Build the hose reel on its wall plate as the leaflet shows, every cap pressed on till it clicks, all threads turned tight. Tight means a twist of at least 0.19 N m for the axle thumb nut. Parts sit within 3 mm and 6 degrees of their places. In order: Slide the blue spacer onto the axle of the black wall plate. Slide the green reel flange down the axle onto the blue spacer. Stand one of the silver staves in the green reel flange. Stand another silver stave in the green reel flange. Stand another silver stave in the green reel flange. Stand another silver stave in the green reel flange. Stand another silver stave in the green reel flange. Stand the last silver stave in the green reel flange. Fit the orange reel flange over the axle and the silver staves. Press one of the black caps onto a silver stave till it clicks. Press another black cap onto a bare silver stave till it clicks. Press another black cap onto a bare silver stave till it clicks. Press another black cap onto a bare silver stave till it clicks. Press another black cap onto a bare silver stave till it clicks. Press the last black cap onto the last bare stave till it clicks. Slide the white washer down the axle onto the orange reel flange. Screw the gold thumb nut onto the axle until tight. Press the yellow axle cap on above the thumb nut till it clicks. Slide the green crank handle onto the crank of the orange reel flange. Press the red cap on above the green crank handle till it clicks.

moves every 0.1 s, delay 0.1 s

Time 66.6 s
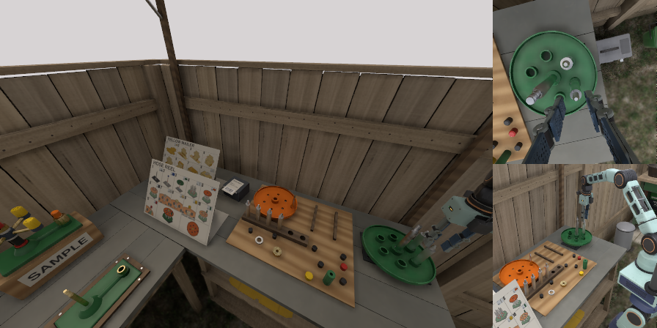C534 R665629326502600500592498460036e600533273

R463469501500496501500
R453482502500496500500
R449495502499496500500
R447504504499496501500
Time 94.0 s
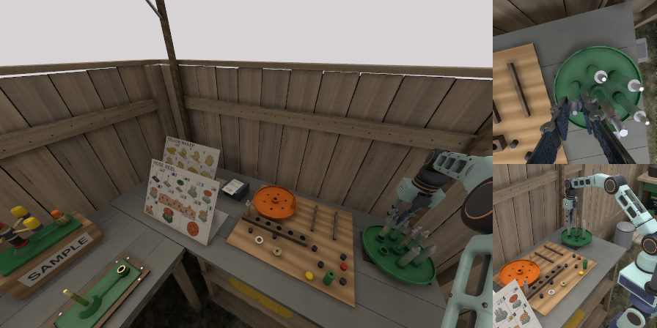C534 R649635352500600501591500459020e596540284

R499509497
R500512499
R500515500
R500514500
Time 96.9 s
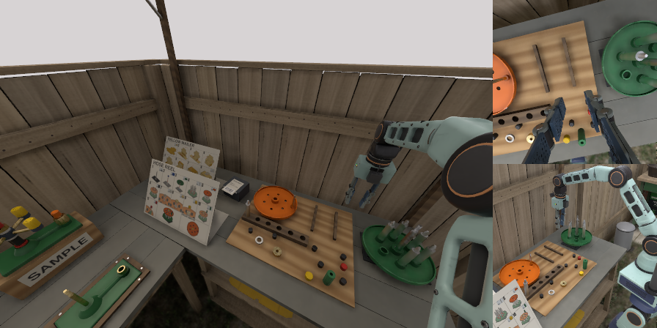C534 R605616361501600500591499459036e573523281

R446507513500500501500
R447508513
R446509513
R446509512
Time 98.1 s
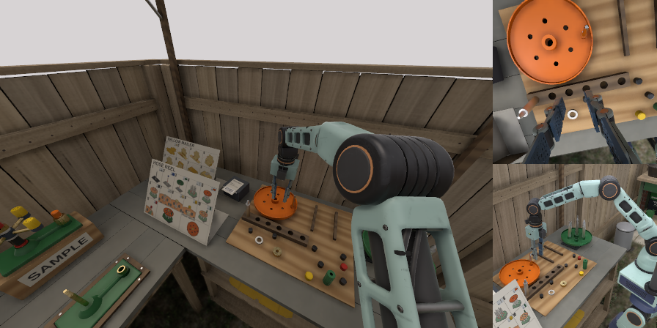C534 R536627377500600500591500459036e546529294

R447511513
R449512512
R458513510
R470512508
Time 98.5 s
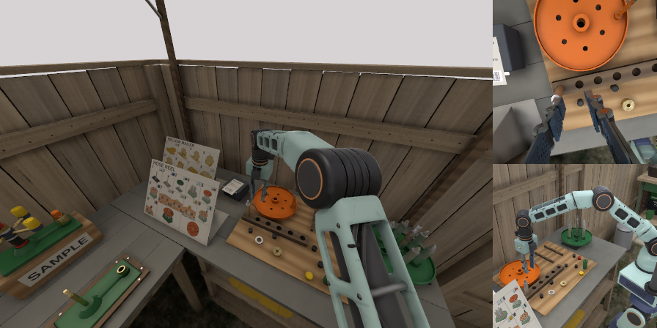C534 R513632382500600500591500459036e535538300

R484508504
R495503501
hold
hold
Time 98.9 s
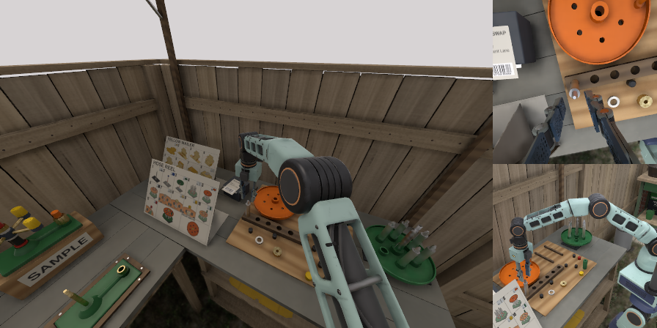C534 R505635384501600500591500459036e530543303

R500504500500500501500
R501509501
R501518501
R501525500
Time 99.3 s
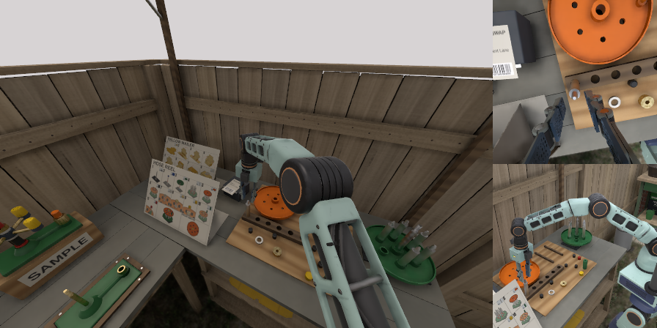C534 R505637385499600500591501459037e531543303

R500528500
R500525501
R500516500
hold
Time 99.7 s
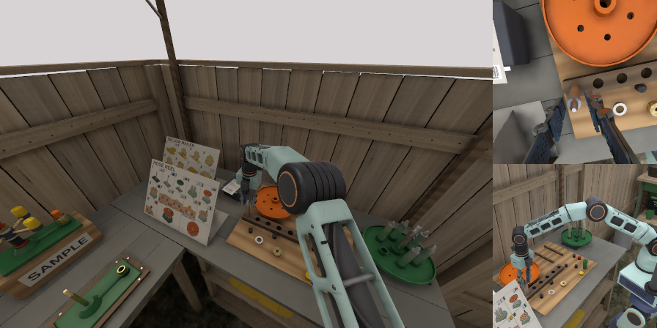C534 R505648385499600500591501459036e530547305

hold
R500500500500500500464
hold
hold
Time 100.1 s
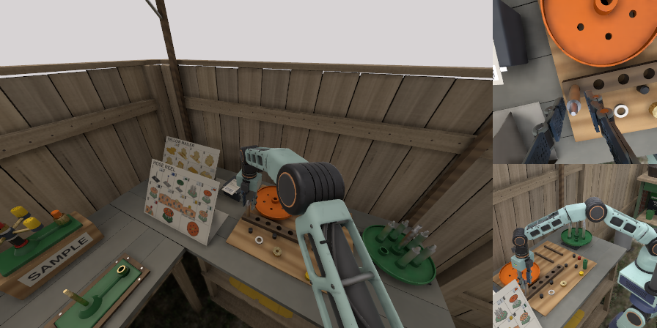C534 R505649385499600500591501459036e530547306

hold
hold
hold
hold
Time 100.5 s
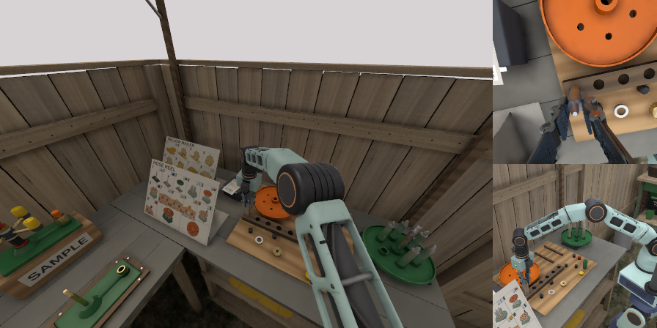C534 R505649384499600500591500459021e530548306

hold
R500488500
R500475500
R503465499
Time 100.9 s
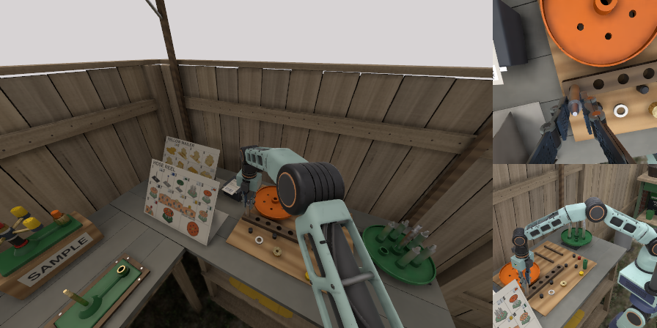C535 R505648384500600500591500459020e530547305

R508461497
R520462493
R533466488
R543477485
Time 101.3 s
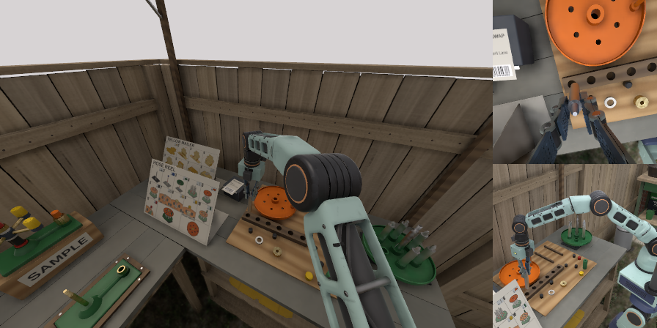C534 R509632383500600501591501459020e533539301

R549487484
R552496483
R553500482
R552501482
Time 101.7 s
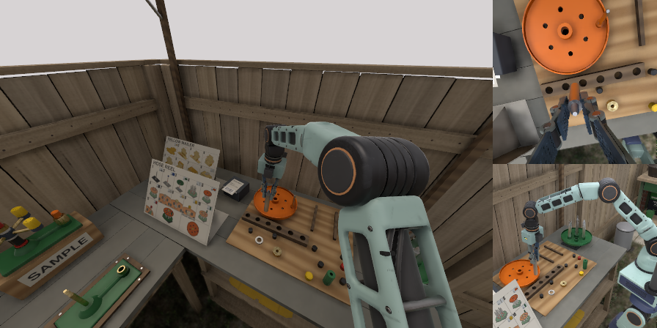C534 R529625377499600500591501459020e543528293

R551502483
R551502483
R552502483
R552502483
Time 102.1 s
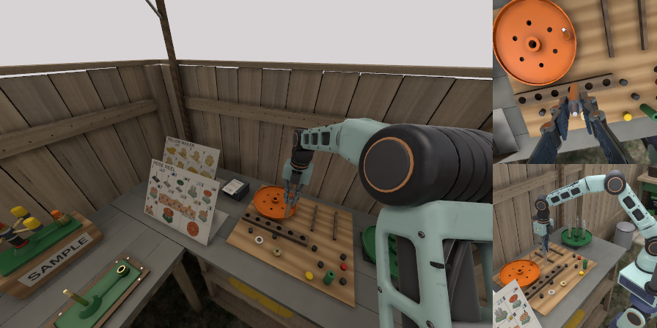C534 R552626369499600500591501459020e553522287

R552503482
R551503482
R552502483500501499500
R552503483
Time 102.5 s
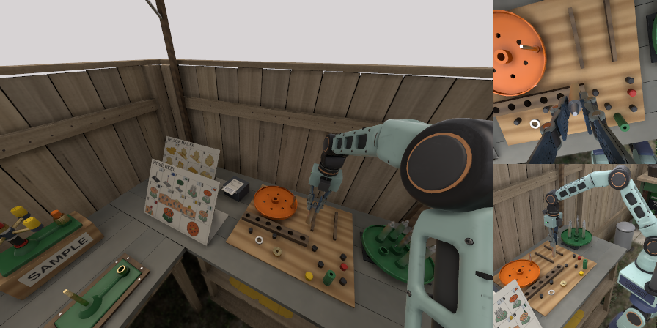C534 R574627361499600500591501459020e561520282

R552503483
R552503482
R551503483
R551503483
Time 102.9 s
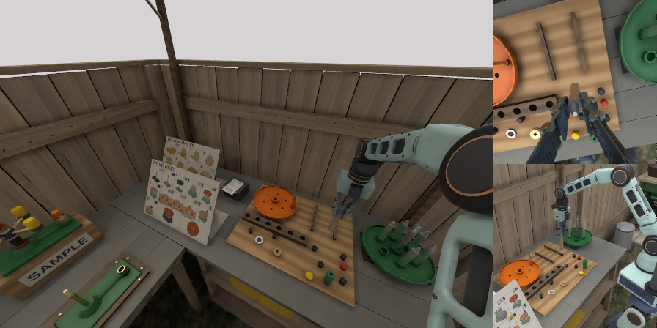C534 R596628354499600500591501459020e570520279

R552503482
R552503482501500499500
R551504483
R551505483
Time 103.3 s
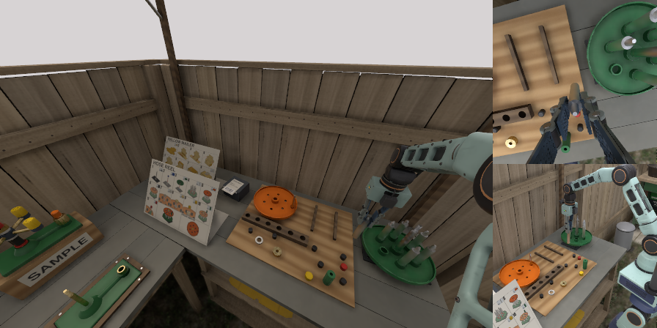C534 R619630346499600501591501459020e579522276

R550506484
R541508486
R530509490
R515506495
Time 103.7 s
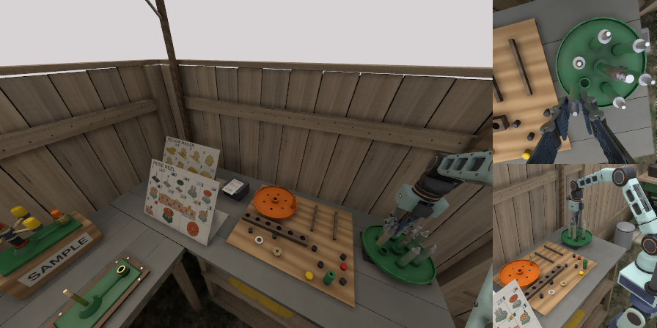C534 R639633340499600501591501459020e589527276

R505502498
hold
hold
R499503498499500500500
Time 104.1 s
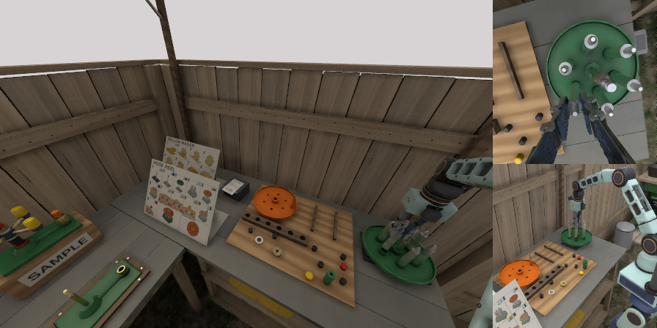C534 R643634338500600501591501459020e591528276

R498507497498500500500
R498511498
R499513500
R500514500
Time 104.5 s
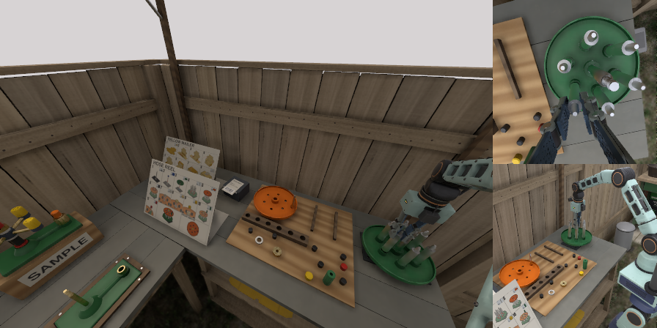C534 R643637337500600499591500459020e591529276

R499513500
R499508500
R500503500
hold
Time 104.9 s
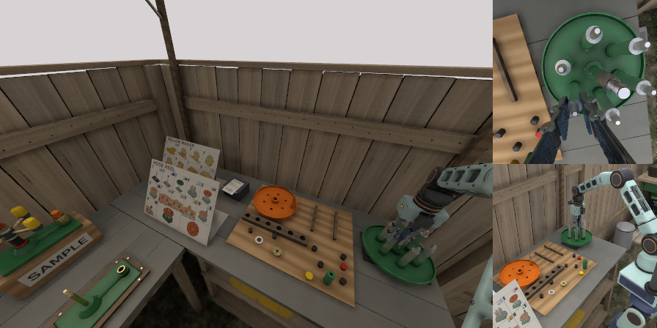C534 R643642337500600499591500459020e592531278

hold
hold
R499499500500500500516
hold
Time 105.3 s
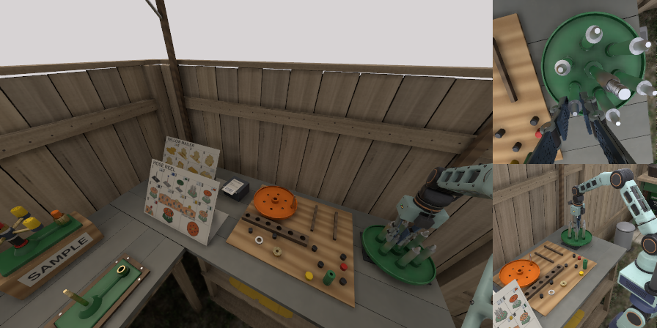C534 R643642337500600499591500459020e592531278

R500500500
hold
hold
hold
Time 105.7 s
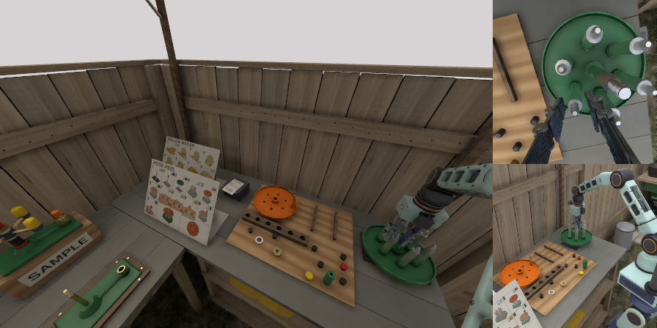C534 R643642337500600499591500459036e592531278

hold
R500486500
R499470500
R496458503501500499500
R491456506501500499520
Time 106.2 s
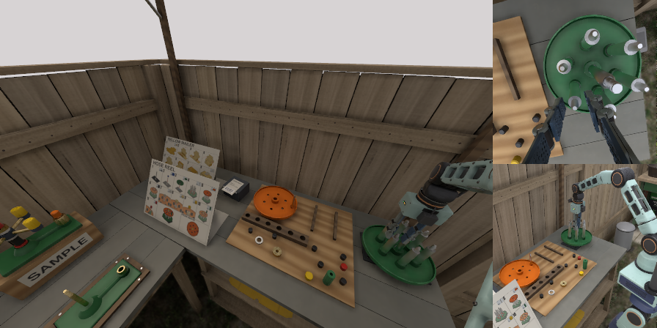C534 R642636337500600499591500459036e591529276

R480460515501500500500
R469468522501500500500
R461479528501501500500
R456487531501501500500
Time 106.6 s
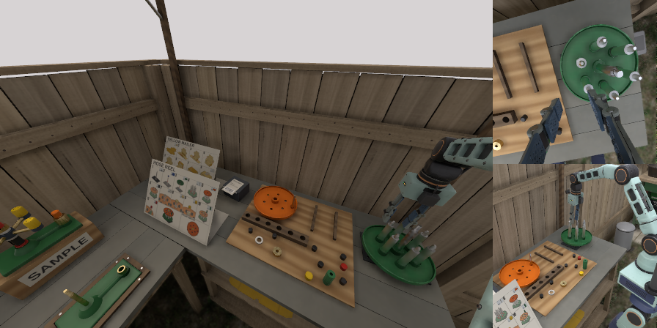C534 R634619343501600501591500459054e584523274

R455494532502500499500
R456498532502500499500
R455501532502501500500
R455504532502501500500
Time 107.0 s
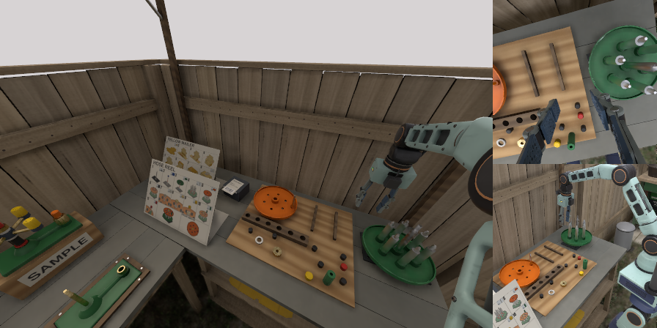C534 R616615357502600504591499458057e576521278

R455507532
R456508532502500500500
R457510532502500500500
R456512531502500499500
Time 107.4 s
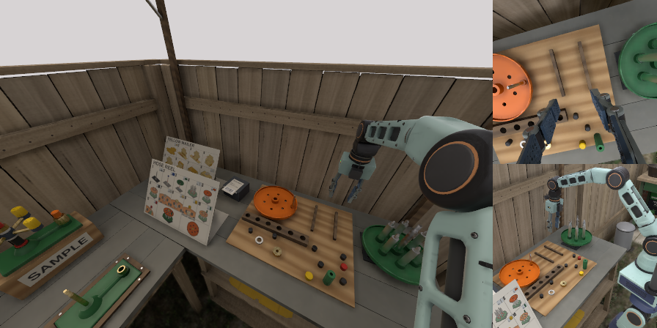C534 R596618370503600506590500457056e569524285

R457514531502501499500
R457515531502501500500
R458518530502500500500
R458520530503500499500
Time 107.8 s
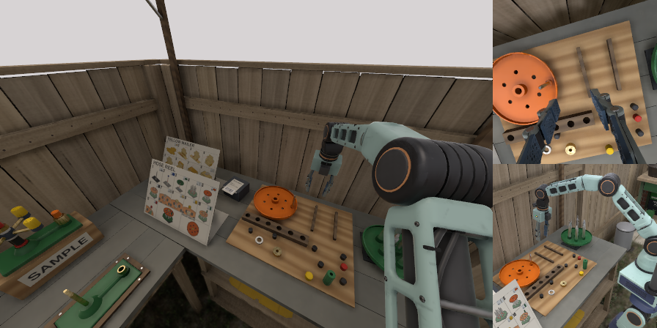C534 R577624384504600508590500456057e561531294

R459522529
R460523529502501500500
R462527528502501500500
R463531527503500500500
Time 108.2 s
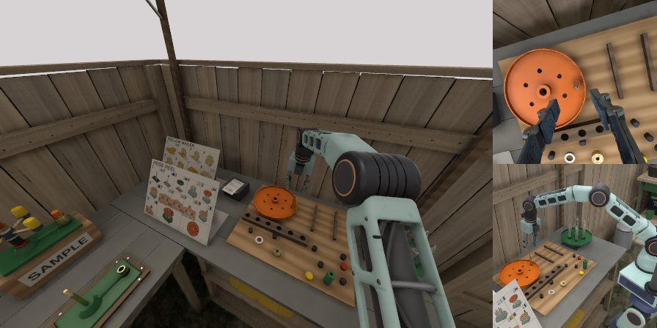C534 R559633397505599510590500455056e553542304

R468536524503500499500
R474540520
R483538513502500500500
R491532507502500500500
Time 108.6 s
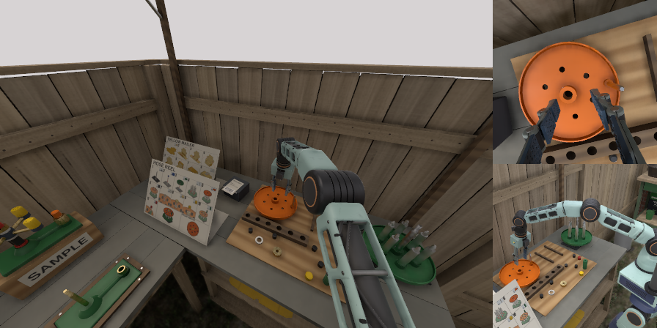C534 R545648407507599512589500455056e545558312

R498517503
hold
R500500500
hold
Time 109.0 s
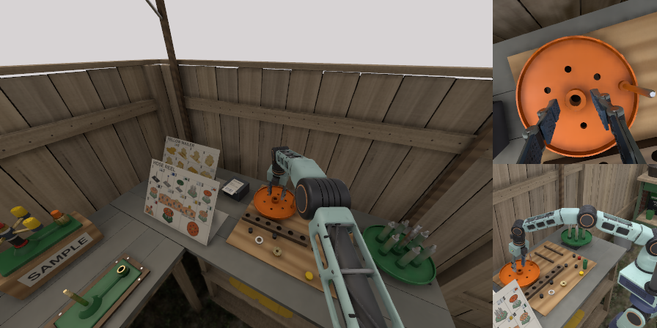C534 R543657409507599514589500455056e543563314

hold
R499503500
R499509499
R499518499
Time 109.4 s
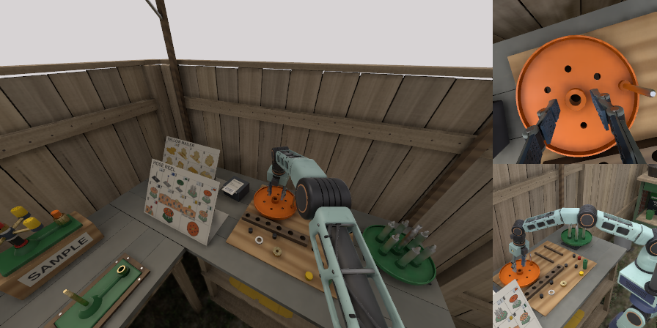C534 R542658408507599514589500455056e543563314

R500523500
R500516500
hold
hold
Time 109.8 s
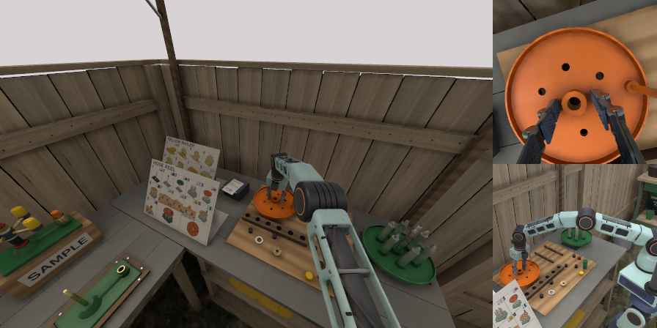C535 R542665408507599514589500455057e543567315

R500500500500501500460
R500500501500501500460
R500500500500500500460
R500500500500500500460
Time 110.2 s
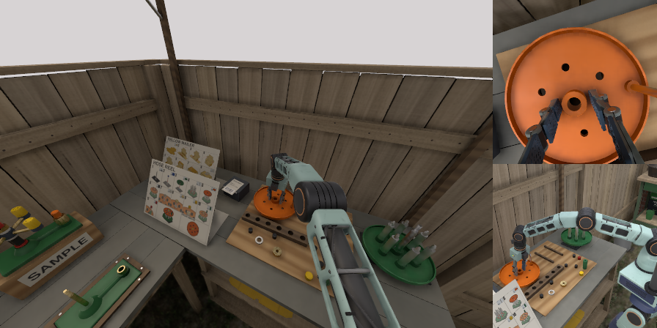C534 R542665408507599514589500454045e543567315

R500500500500500500490
R500500500500500500490
R500500500500500500490
hold
